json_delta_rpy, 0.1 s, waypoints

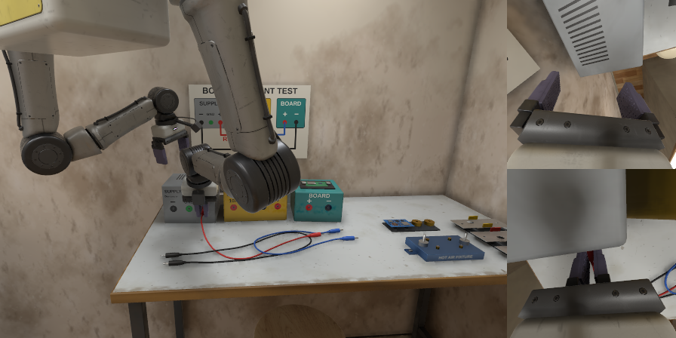R 313 27 62, 25 18 -95, 58 -81 0, 11. L 350 186 204, 18 4 -98, -98 -10 -18, 94. Base. Camera -263 -553 402, 79 55 -26, 57 -82 0

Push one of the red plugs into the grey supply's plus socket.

{"right": {"position": {"x": 10.3, "y": 6.5, "z": 2.0}, "rotation": {"roll": 0.3, "pitch": -0.3, "yaw": 0.4}, "grip": 0.00}, "left": {"position": {"x": 2.3, "y": 0.7, "z": 0.6}, "rotation": {"roll": 0.0, "pitch": -0.1, "yaw": 0.0}}}
